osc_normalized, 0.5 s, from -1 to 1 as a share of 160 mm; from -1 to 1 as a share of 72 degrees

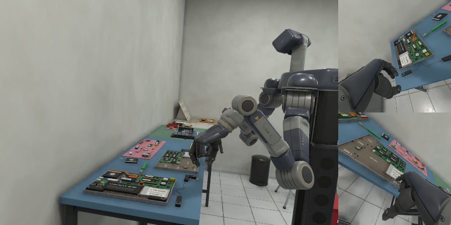R 397 -99 61, 1 1 -100, 100 -5 1, 71, tips 15 -11 123, 15 105 124, 5 45 81, -10 40 66, -21 39 60. L 433 429 155, 0 0 -100, -98 -20 0, 26, tips 15 -26 124, 23 -67 125, 7 -67 125, -10 -40 66, -22 -39 59. Base. Camera 431 1204 404, 17 -98 -11, -98 -18 7

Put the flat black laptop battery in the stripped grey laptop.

[0.058, -0.193, 0.043, -0.001, 0.000, 0.004, -0.13, 0.000, 0.078, 0.006, 0.001, -0.094, 0.006, 0.003, -0.001, -0.027, 0.000, 0.000, 0.000, 0.000, 0.000, 0.000, 0.001, 0.002, -0.001, 0.000, 0.000, 0.000, 0.46, 0.000, 0.000, 0.000, 0.000, 0.000, 0.000, 0.000, 0.000, 0.000, 0.000, 0.000, 0.000, 0.000, 0.000, 0.000, 0.000, 0.000, 0.000]
